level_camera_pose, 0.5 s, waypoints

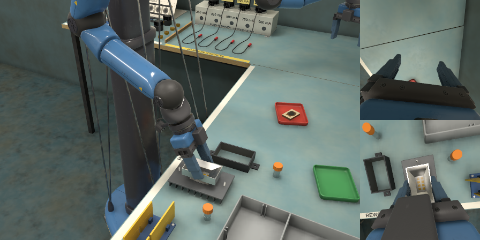R 60 650 716, 39 90 -19, -44 0 -90, 55. L 620 508 1263, 5 100 0, 65 -4 -76, 94. Base. Camera 712, 0 57 82, 100 0 0
R515662429539590481456500410055 L655627566505600500565496424094 B500500500

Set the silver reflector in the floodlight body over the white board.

R515667429539590481456500410045
